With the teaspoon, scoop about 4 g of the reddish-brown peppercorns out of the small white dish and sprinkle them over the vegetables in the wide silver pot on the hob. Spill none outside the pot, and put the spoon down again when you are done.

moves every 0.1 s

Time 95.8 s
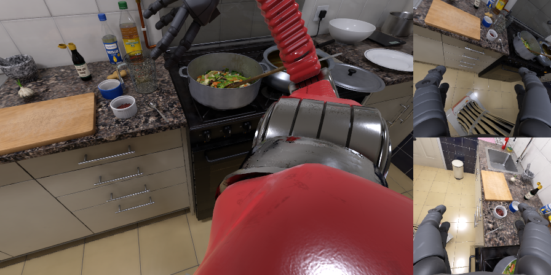C546 R471543368421562494475477594126t518426647i518574647m482574647r482426647e564572357 L409550276505567574587460530126t518574647i518426647m482426647r482574647e383564174

R501499500 L501499500
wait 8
R500499499
R498501501500502500500t500504500i500496500m500496500r500504500
R494505503499504499500t500507500i500493500m500493500r500507500
R489511506497508499500t500510500i500490500m500490500r500510500
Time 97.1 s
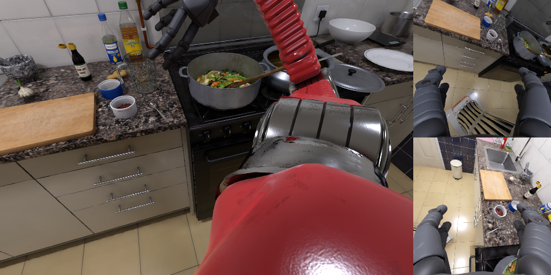C546 R470544369422562496477477595124t518430647i518570647m482570647r482430647e564572357 L409550276505567574587460530126t518574647i518426647m482426647r482574647e383564174

R485516509497512498500t500503501i500495502m500495502r500505502
R480521512496515497500t500513503i500480504m500480504r500520504
R477523514495517497500t500498499i500499499m500499499r500501499
R475525515495519497500t500500499
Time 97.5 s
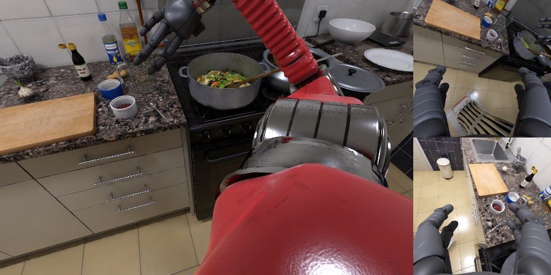C546 R462552374424565507496484599099t518440649i518555650m482555650r482445650e565570358 L409550276505567574587461530126t518574647i518426647m482426647r482574647e383564174

R475526515495519497500t500497499i500505498m500505498r500495498
R475526516495519497500t500515501i500482501m500482501r500518501
R475526516495519497500t500501499i500501499m500501499r500499499
R474525515495519497500
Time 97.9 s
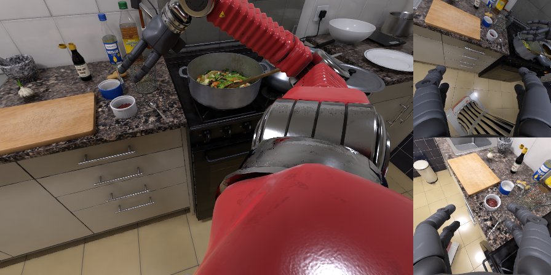C546 R452563381432570522521491597090t518445648i518551649m482551649r482449649e564561361 L409550276505567574587461530126t518574647i518426647m482426647r482574647e383564174

R474525515495519497500
R475525515495518497500i500506499m500506499r500494499
R476526517495519497500e475421510
R475526517495519497500e461423507
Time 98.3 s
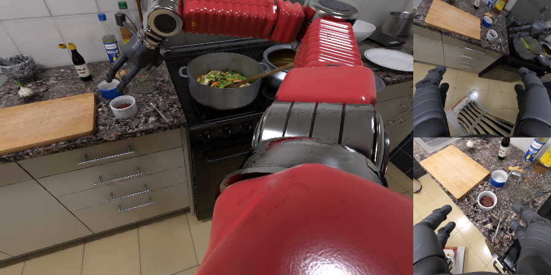C546 R441575388443575534546496589109t518437646i518563646m482563646r482437646e557533366 L409550276505567574587461530126t518574647i518426647m482426647r482574647e383564174

R474525515495518497500e450440505
R473525515495518497500e443454503
R474526515495518497500e442470502
R477527514496515498500 L500499499
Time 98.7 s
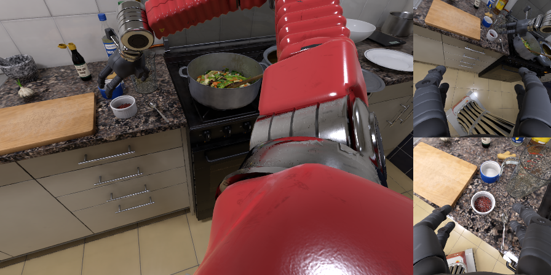C546 R431586395456580541567499574110t518437646i518563646m482563646r482437646e535513368 L409550276505567574587461530126t518574647i518426647m482426647r482574647e383564174

R481527512497511499500
R486529511498507499500
R489530511
R492527509500501500500
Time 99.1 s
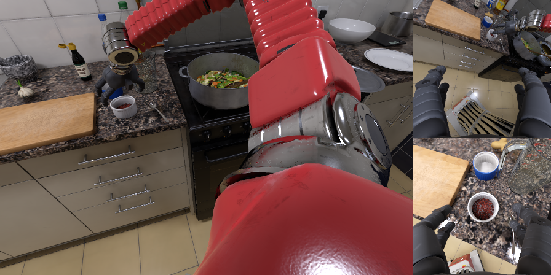C546 R424599400463582543575500566110t518437646i518563646m482563646r482437646e520513368 L409550276505567574587461530126t518574647i518426647m482426647r482574647e383564174

R495523507
R497515504
R498510503
hold
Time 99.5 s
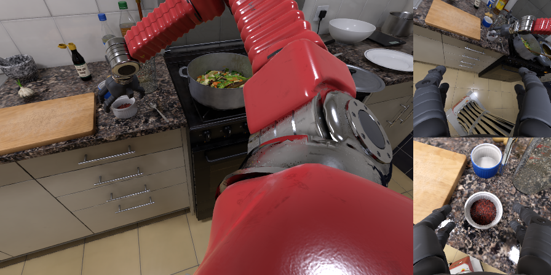C546 R423606402462582543575500566110t518437646i518563646m482563646r482437646e515516369 L409550276505567574587460530126t518574647i518426647m482426647r482574647e383564174

hold
hold
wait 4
R501497499
hold
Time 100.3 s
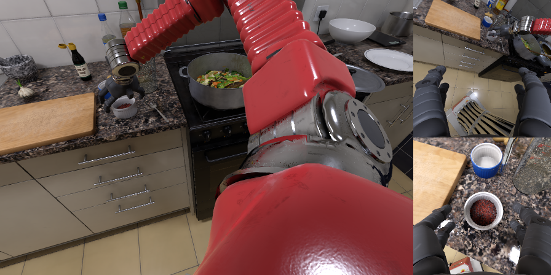C546 R422607402462582543575500566110t518437646i518563646m482563646r482437646e515516369 L409550276505567574587460530126t518574647i518426647m482426647r482574647e383564174

hold
R501499500
hold
R501500500
R500503501
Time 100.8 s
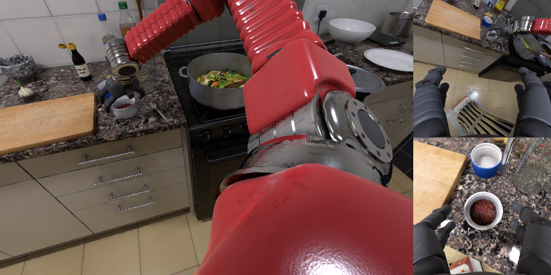C546 R423607402462582543575500566110t518437646i518563646m482563646r482437646e515516369 L409550276505567574587460530126t518574647i518426647m482426647r482574647e383564174

R498508503
R496514504
R496518506e484502498
R496519506e482504498
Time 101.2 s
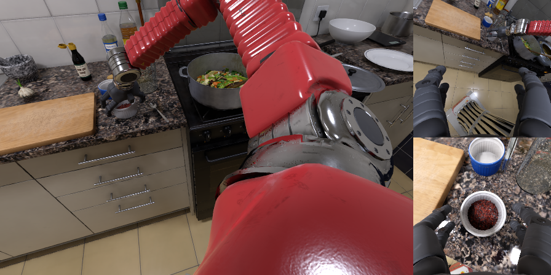C546 R421613404462582543575500566110t518437646i518563646m482563646r482437646e511518368 L409550276505567574587460530126t518574647i518426647m482426647r482574647e383564174

R496515505e484504498
R498512503e491507500
R499506502e496504500
hold
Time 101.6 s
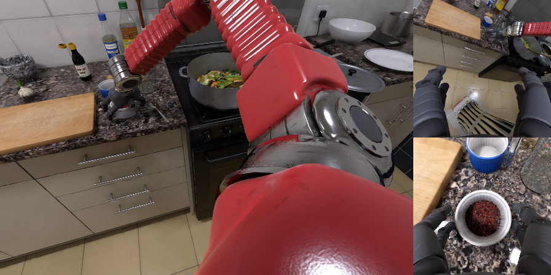C546 R420618405462582543575500566110t518437646i518563646m482563646r482437646e506520368 L409550276505567574587460530126t518574647i518426647m482426647r482574647e383564174

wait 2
R501498500t500505500i500496500m500496500r500504500
Rt500509500i500493500m500493500r500507500
Rt500511500i500490500m500490500r500510500
Rt500509500i500489500m500489500r500511500
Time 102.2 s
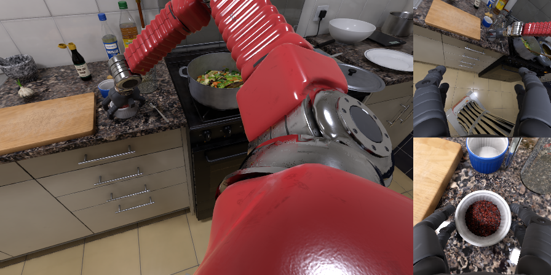C546 R420618405462582543575500566096t518445646i518557646m482557646r482443646e506520368 L409550276505567574587460530126t518574647i518426647m482426647r482574647e383564174

Rt500506500i500488500m500488500r500512500
Rt500504500i500488497m500488497r500512497
Rt500504500i500499500m500495500r500505500
Rm500500501r500500501
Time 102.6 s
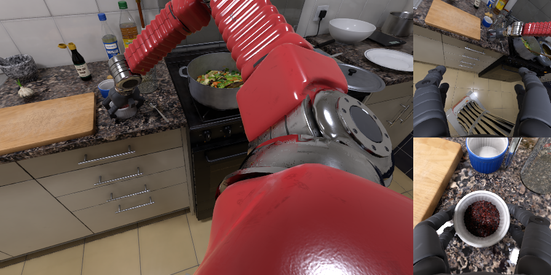C546 R420618405462582543575500566080t518451646i518547645m482546645r482452645e506520368 L409550276505567574587460530126t518574647i518426647m482426647r482574647e383564174

Rt500500501i500491501m500491501r500510501
Rt500505500i500479499m500481499r500519499
Rt500510500i500473497m500474497r500524497
Rt500512500i500477498m500478498
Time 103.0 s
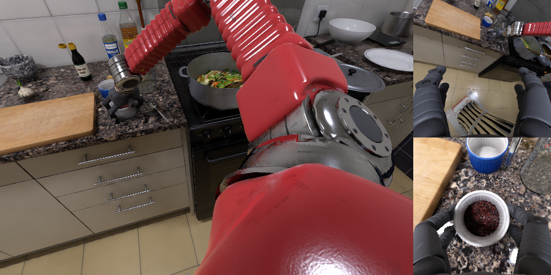C546 R420618405462582543575500566078t518451647i518545646m482544646r482453646e506520368 L409550276505567574587460530126t518574647i518426647m482426647r482574647e383564174

Rr500525497
hold
hold
R501494500501500499500
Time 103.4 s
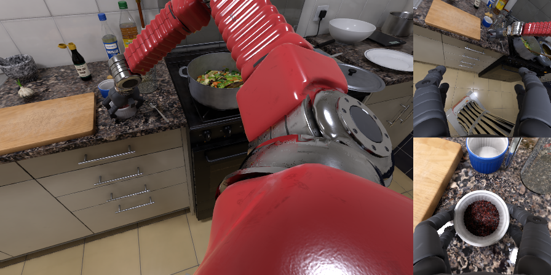C546 R420618406463582543575500566078t519451647i518545647m482544646r482453646e506520368 L409550276505567574587460530126t518574647i518426647m482426647r482574647e383564174

R501488499502500498500
R501478499504500496500
R503471499507500494500
R506465500510500490500
